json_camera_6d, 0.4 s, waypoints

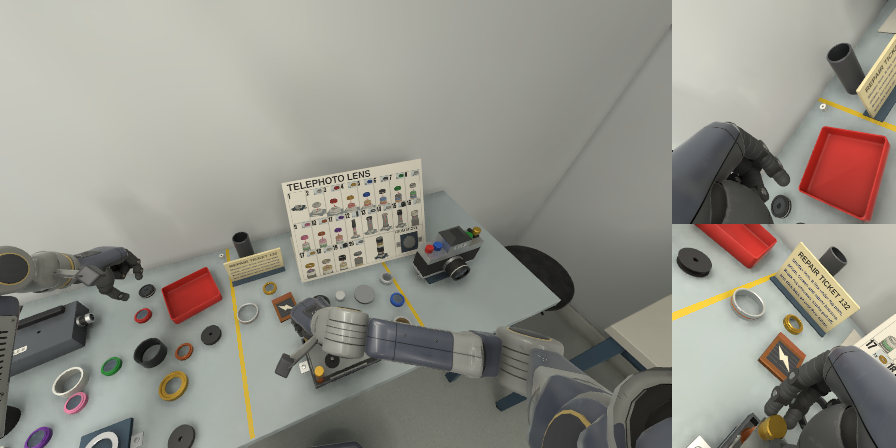R -65 257 632, 0 70 71, -60 -57 56, 13, tips 9 31 123, 26 60 126, 5 58 125, -10 42 62, -22 41 56. L -445 132 587, 0 71 71, -6 71 -70, 21, tips 15 -22 125, 15 -72 126, 6 -44 74, -10 -40 66, -21 -39 60. Base. Camera 702, 0 -71 -71
{"right": {"position": [-0.065, 0.257, 0.632], "rotation": [-0.798, 0.429, -0.424, -0.603, -0.568, 0.560], "gripper": 0.013, "thumb": [0.009, 0.031, 0.123], "index": [0.026, 0.060, 0.126], "middle": [0.005, 0.058, 0.125], "ring": [-0.010, 0.042, 0.062], "little": [-0.022, 0.041, 0.056]}, "left": {"position": [-0.445, 0.132, 0.587], "rotation": [0.998, 0.038, -0.042, -0.057, 0.708, -0.704], "gripper": 0.021, "thumb": [0.015, -0.022, 0.125], "index": [0.015, -0.072, 0.126], "middle": [0.006, -0.044, 0.074], "ring": [-0.010, -0.040, 0.066], "little": [-0.021, -0.039, 0.060]}, "base": [0.000, 0.000, 0.000]}

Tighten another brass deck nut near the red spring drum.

{"right": {"position": [-0.066, 0.258, 0.631], "rotation": [-0.798, 0.429, -0.423, -0.602, -0.568, 0.561], "gripper": 0.016, "thumb": [0.006, 0.030, 0.123], "index": [0.031, 0.057, 0.125], "middle": [0.005, 0.064, 0.125], "ring": [-0.010, 0.042, 0.062], "little": [-0.022, 0.041, 0.056]}, "left": {"position": [-0.445, 0.132, 0.587], "rotation": [0.998, 0.038, -0.042, -0.056, 0.708, -0.704], "gripper": 0.021, "thumb": [0.015, -0.022, 0.124], "index": [0.015, -0.072, 0.126], "middle": [0.006, -0.043, 0.074], "ring": [-0.010, -0.040, 0.066], "little": [-0.021, -0.039, 0.060]}, "base": [0.000, 0.000, 0.000]}
